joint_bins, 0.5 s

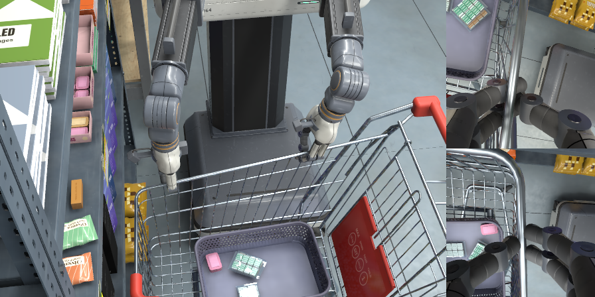R joints 13 81 166 -2 -86 160, 594 -300 833, -9 -1 -100, -99 -13 9, 2, tips 0 -9 144, 12 10 147, -12 10 147. L joints -8 79 111 19 -82 18, 547 21 833, -8 -31 -95, -97 -20 15, 0, tips 0 -5 141, 12 -2 144, -12 -1 144. Torso joints 654. Camera 1496 -273 1913, -67 7 -73, 12 99 -1

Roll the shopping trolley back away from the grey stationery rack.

128 128 128 128 128 128 42 128 109 132 128 147 131 128 147 131 128 128 128 128 128 128 56 128 159 135 128 103 132 128 101 133 128
